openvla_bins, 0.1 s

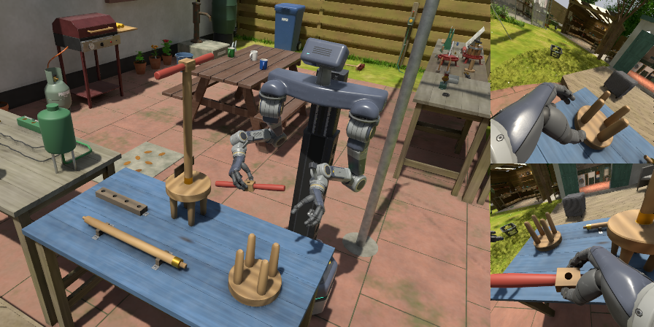R 10 94 1690, 52 85 -4, -65 36 -66, 37, tips 15 18 124, 24 68 125, 6 73 125, -10 42 56, -22 42 51. L 216 207 1434, -76 63 -17, -54 -46 71, 66, tips 15 -6 125, 24 -88 126, 7 -87 126, -10 -40 66, -22 -39 59. Base. Camera 1827, 7 -86 -51

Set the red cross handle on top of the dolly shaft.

114 119 137 127 128 128 60 128 128 128 128 128 128 128 128 128 127 129 127 128 128 128 128 128 128 128 128 128 176 128 128 128 128 128 128 128 128 128 128 128 128 128 128 128 128 128 128
